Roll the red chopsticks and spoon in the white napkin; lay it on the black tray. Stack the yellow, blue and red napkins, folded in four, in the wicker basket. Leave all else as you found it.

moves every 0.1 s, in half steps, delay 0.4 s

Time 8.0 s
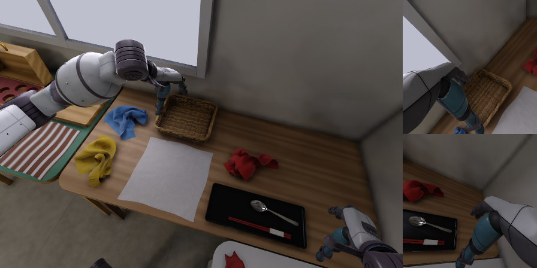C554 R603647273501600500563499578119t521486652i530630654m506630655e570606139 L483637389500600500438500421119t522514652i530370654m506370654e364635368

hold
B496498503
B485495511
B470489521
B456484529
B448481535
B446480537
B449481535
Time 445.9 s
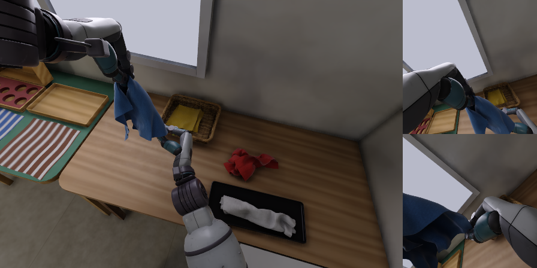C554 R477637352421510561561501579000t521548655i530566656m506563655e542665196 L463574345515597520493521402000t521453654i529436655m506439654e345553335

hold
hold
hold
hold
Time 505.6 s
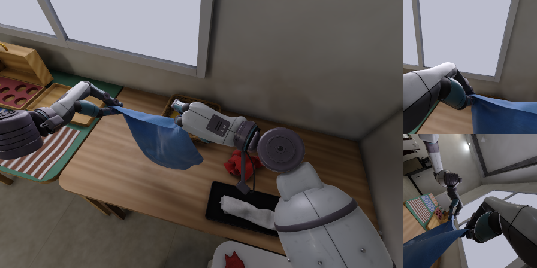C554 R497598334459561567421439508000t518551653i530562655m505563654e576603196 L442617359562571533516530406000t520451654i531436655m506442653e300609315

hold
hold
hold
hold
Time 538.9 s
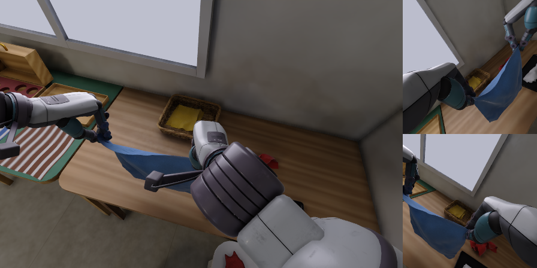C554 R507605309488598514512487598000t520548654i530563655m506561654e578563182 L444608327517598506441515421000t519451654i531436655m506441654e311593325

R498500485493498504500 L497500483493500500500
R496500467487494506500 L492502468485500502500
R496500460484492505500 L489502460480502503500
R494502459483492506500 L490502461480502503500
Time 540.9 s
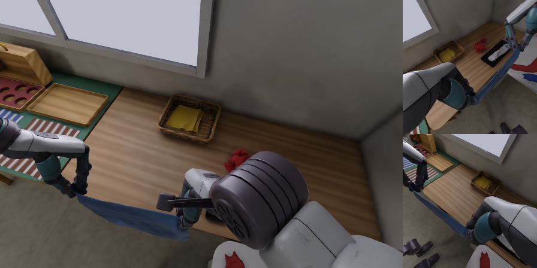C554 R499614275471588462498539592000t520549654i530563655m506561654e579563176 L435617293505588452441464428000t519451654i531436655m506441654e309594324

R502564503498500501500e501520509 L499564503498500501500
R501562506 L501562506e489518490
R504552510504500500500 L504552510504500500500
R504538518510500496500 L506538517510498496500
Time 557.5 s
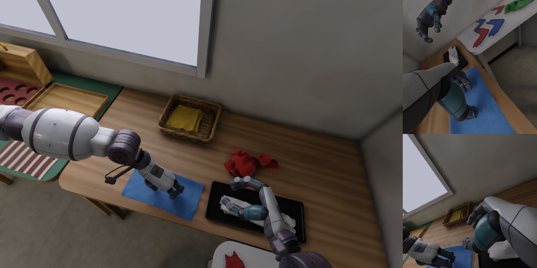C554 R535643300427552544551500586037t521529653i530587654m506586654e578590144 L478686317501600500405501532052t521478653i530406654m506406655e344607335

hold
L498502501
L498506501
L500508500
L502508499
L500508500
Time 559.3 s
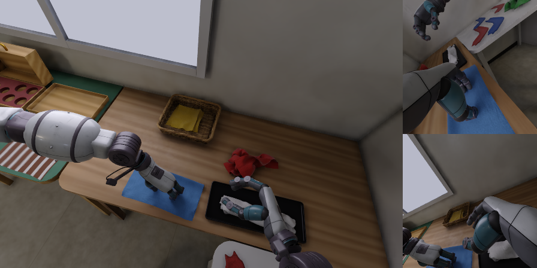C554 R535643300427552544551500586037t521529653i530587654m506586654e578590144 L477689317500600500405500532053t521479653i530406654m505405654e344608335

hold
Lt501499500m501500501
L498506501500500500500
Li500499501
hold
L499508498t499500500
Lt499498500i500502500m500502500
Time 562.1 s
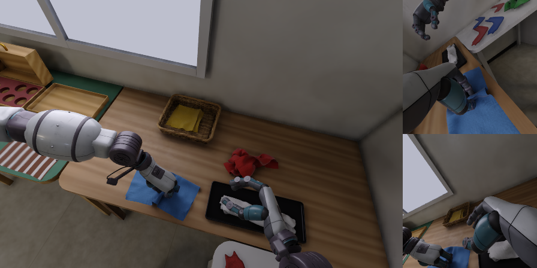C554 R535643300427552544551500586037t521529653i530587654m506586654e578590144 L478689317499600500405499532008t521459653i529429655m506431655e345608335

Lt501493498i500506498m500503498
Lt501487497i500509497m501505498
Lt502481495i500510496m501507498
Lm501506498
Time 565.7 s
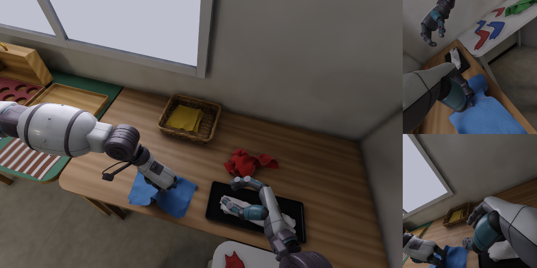C554 R535643300427551544551500586037t521529653i530587654m506586654e578590144 L477679317500600500405500532000t520456654i530438655m506439654e344605336

L489454516
L485456521
L481456526
L479456531500500500500
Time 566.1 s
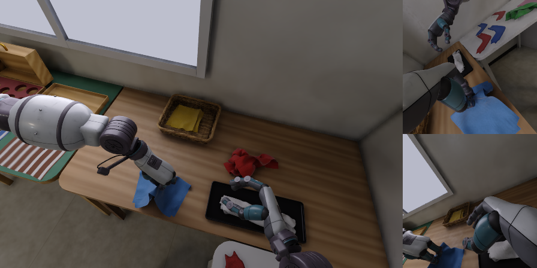C554 R535643300427551544551500586037t521529653i530587654m506586654e578590144 L477670318500600500405500532000t520456654i530438655m506439654e343600336

L478456533e475474497
L478458533
L478458533500500500500
L479462531
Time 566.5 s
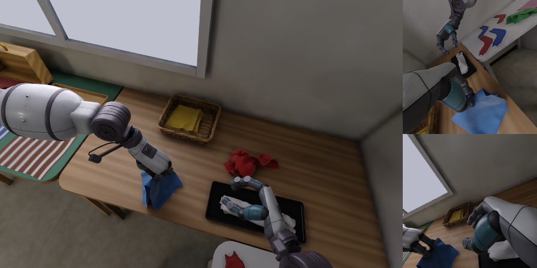C554 R535643300426551544551500586037t521529653i530587654m506586654e578590144 L473660323500600500405500532000t520456654i530438655m506439654e339596336

L479464531
L479464531
L481464530
L481466530
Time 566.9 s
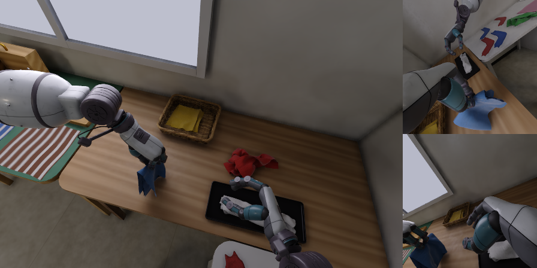C554 R535643300427551544551500586037t521529653i530587654m506586654e578590144 L469651330500600500405500532000t520456654i530438655m506439654e334591335

L481470530
L480472529e486482497
L482474528
L482474528
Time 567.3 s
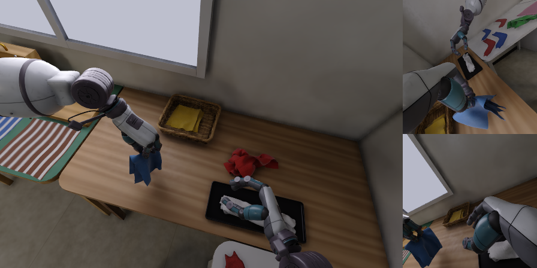C554 R535643300427551544551500586037t521529653i530587654m506586654e578590144 L464644336501600500405501532000t520456654i530438655m506439654e330589334

L482476528
L482478528
L482480528
L484482527
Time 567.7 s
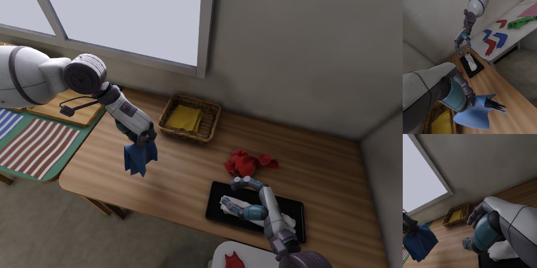C554 R535643300427552544551500586037t521529653i530587654m506586654e578590144 L460638342500600500405500532000t520456654i530438655m506439654e327586333

L489488516
hold
hold
hold
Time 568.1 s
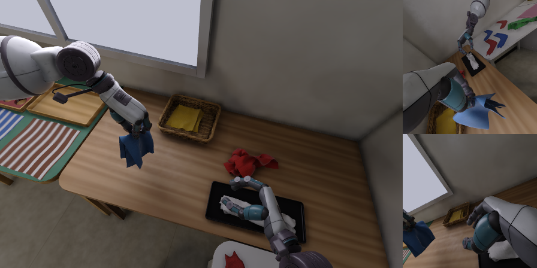C554 R535643300427552544551500586037t521529653i530587654m506586654e578590144 L456633348501600500405501532000t520456654i530438655m506439654e325585332

hold
hold
hold
hold
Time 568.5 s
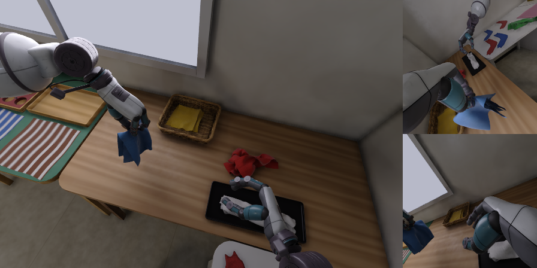C554 R535643300427552544551500586037t521529653i530587654m506586654e578590144 L455632350500600500405500532000t520456654i530438655m506439654e324585332

hold
hold
hold
hold
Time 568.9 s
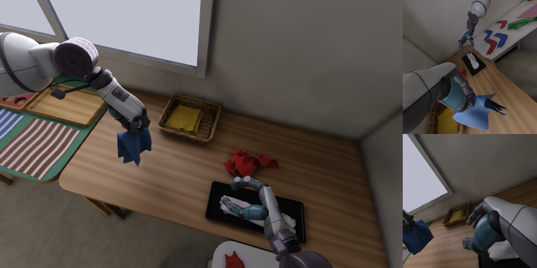C554 R535643300427552544551500586037t521529653i530587654m506586654e578590144 L455632350500600500405500532000t520456654i530438655m506439654e324585332

hold
hold
hold
hold
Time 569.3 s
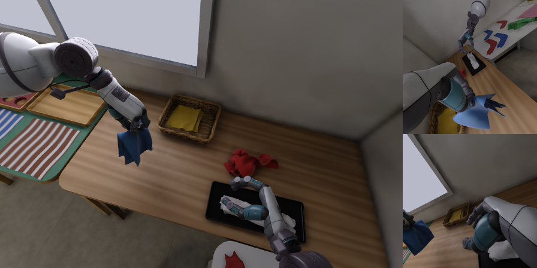C554 R535643300427552544551500586037t521529653i530587654m506586654e578590144 L455632350500600500405500532000t520456654i530438655m506439654e324585332

hold
hold
hold
hold
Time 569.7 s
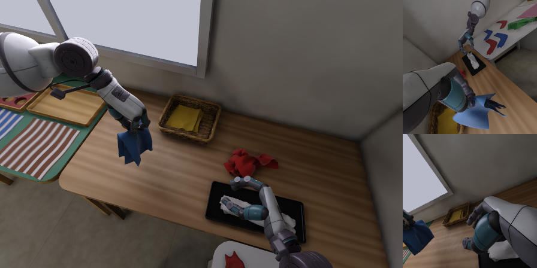C554 R535643300427552544551500586037t521529653i530587654m506586654e578590144 L456632350500600500405500532000t520456654i530438655m506439654e324585332

hold
hold
hold
B504501500
B515504500
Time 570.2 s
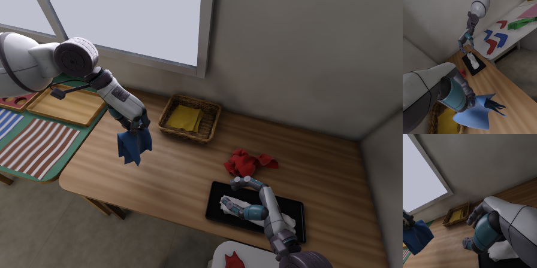C554 R535643300427552544551500586037t521529653i530587654m506586654e578590144 L455632350500600500405500532000t520456654i530438655m506439654e324585332

B531507500
B545510499
B552512499
B552512499
B545510500
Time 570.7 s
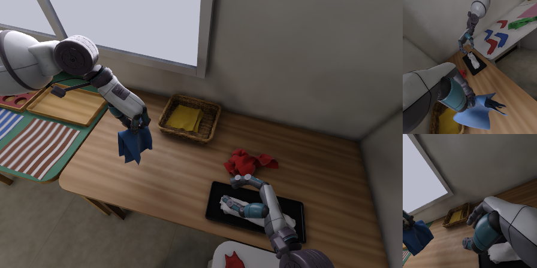C554 R535642302427551545552499586037t521529653i530587654m506586654e578590146 L456631352500600501405500532000t520456654i530438655m506439654e325585335

B532507500
B515504500
hold
L497494492502500499500
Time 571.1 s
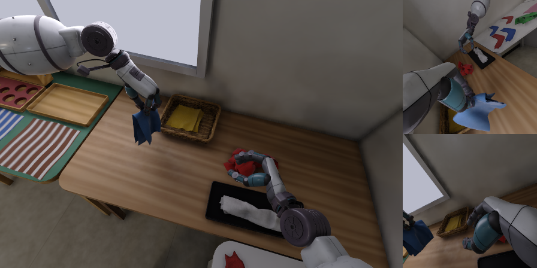C554 R542644325427552544552500586037t521529653i530587654m506586654e584590166 L463633375500600500405500532000t520456654i530438655m506439654e331585355

hold
hold
hold
L501502502
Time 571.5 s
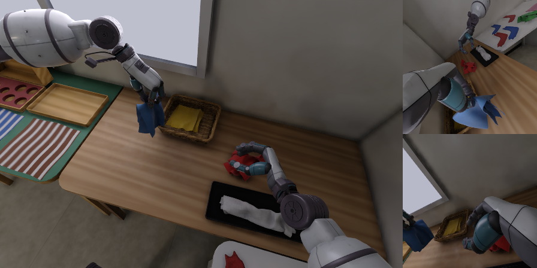C554 R544643331426552544551500586037t521529653i530587654m506586654e586590175 L465632380500600500405500532000t520456654i530438655m506439654e334585363

L499498498
hold
hold
hold
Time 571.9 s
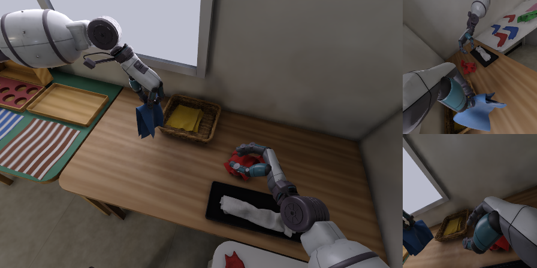C554 R544643330427552544552500586037t521529653i530587654m506586654e586590174 L465632380500600500405500532000t520456654i530438655m506439654e333585363

L493500516
L486500530
L481500538500498500500
L481502538
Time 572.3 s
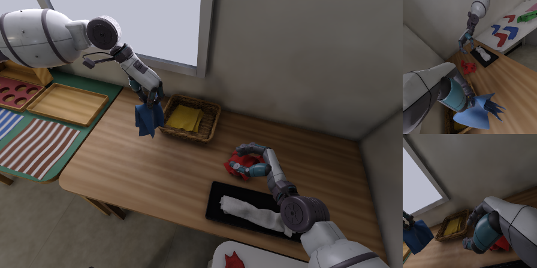C554 R544643330427552544552500586037t521529653i530587654m506586654e586590174 L464632380501600500405501532000t520456654i530438655m506439654e333585363

L483502541500498500500
L484502543500498500500
L484500546
L485500547501498502500e507494503
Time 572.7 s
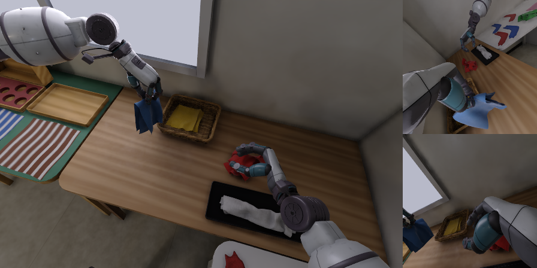C554 R544643330427552544552500586037t521529653i530587654m506586654e586590174 L461632386501600500405501532000t520456654i530438655m506439654e332585363

L487500548501496502500e507492503
L490500549e509496504
L491504546
L492508545500498500500
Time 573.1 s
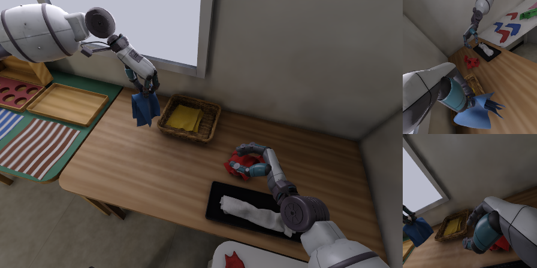C554 R544643330427552544552500586037t521529653i530587654m506586654e586590174 L458632395501600500405501531000t520456654i530438655m506439654e332586362

L494516544
L495520541
L497524537
L498526534501498502500
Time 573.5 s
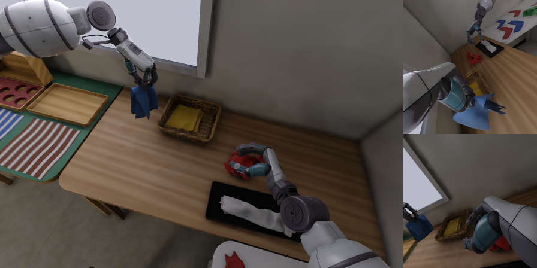C554 R544643330427552544552500586037t521529653i530587654m506586654e586590174 L456633405500600500404500529000t520456654i530438655m506439654e334586363

L501526532
L499524529
L500516519e508500502
hold
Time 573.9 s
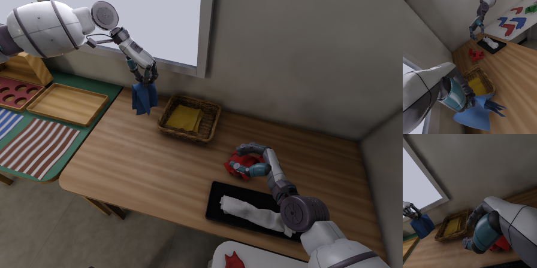C554 R544643330427552544552500586037t521529653i530587654m506586654e586590174 L455637414500600500404500528000t520456654i530438655m506439654e337588364

hold
hold
hold
hold
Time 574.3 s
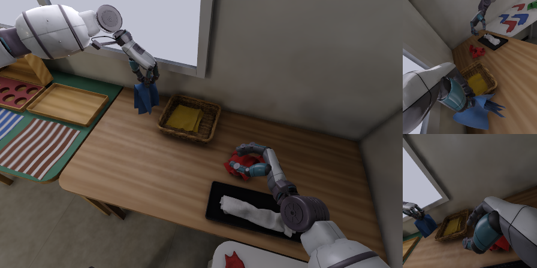C554 R544643330427552544552500586037t521529653i530587654m506586654e586590174 L454642419500600500404500527000t520456654i530438655m506439654e341590365

hold
hold
hold
hold
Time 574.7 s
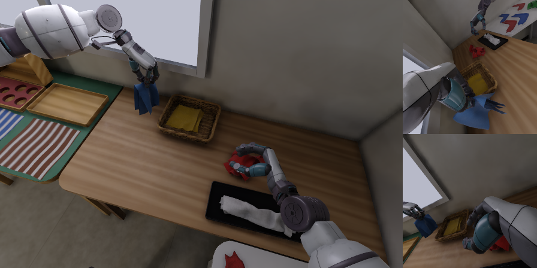C554 R544643330427551544552500586037t521529653i530587654m506586654e586590174 L454641419500600500404500527000t520456654i530438655m506439654e341589365

hold
hold
hold
hold
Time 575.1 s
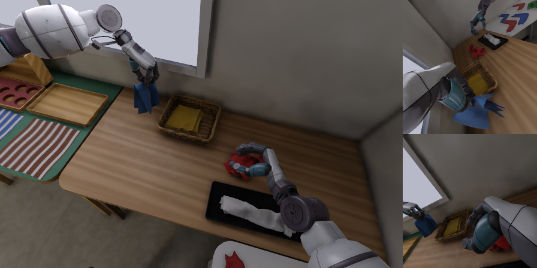C554 R544643330427551544552500586037t521529653i530587654m506586654e586590174 L454641419500600500404500527000t520456654i530438655m506439654e341589365

hold
hold
hold
hold
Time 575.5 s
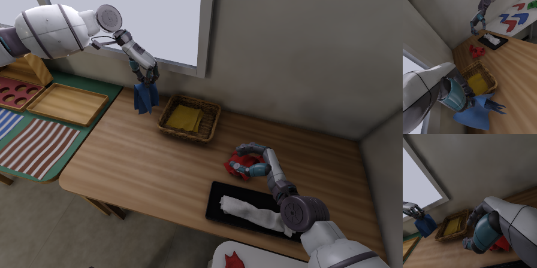C554 R544643330427552544552500586037t521529653i530587654m506586654e586590174 L454641419500600500404500527000t520456654i530438655m506439654e341589365

hold
hold
hold
hold
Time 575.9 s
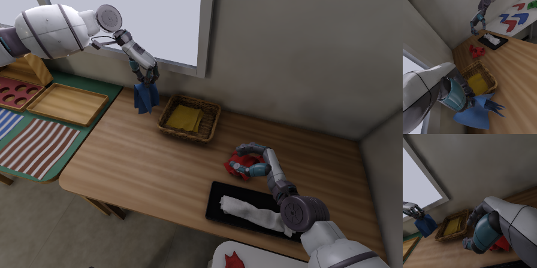C554 R544643330427552544552500586037t521529653i530587654m506586654e586590174 L454641419500600500404500527000t520456654i530438655m506439654e341589365

L502512503499496498500
L505522508499492498500
L506530510500490500500
L510528508500490500500
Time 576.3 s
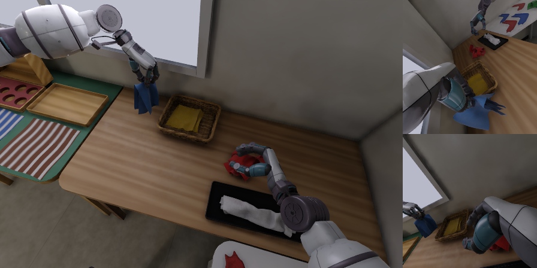C554 R544643330427552544552500586037t521529653i530587654m506586654e586590174 L454641419500600500404500527000t520456654i530438655m506439654e341589365

L510528505500490500500
L510526505500490500500
L512526504502488499500
L513524502500488500500e500502500
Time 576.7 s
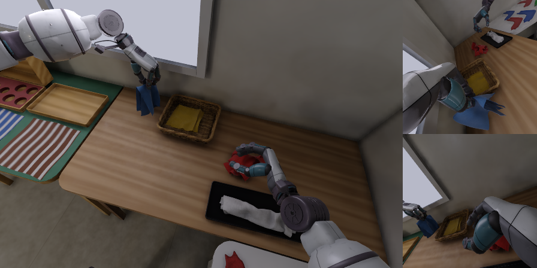C554 R544643330427552544552500586037t521529653i530587654m506586654e586590174 L456646420500600500402500522000t520456654i530438655m506439654e341591365

L515522498501490502500e503500501
L518518496e512500504
L525516491502500503500
L529516489501502506500
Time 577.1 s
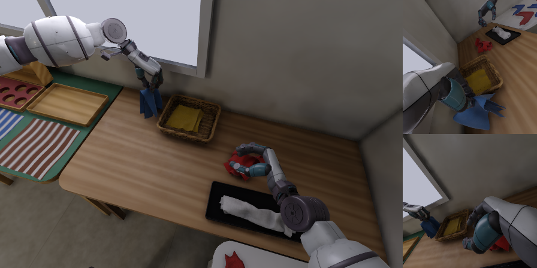C554 R544643330427552544552500586037t521529653i530587654m506586654e586590174 L458652421500600500401500514000t520456654i530438655m506439654e342593365

L534514486501502506500
L535512485500502504500
L535514485501504506500
L534514486503504508500
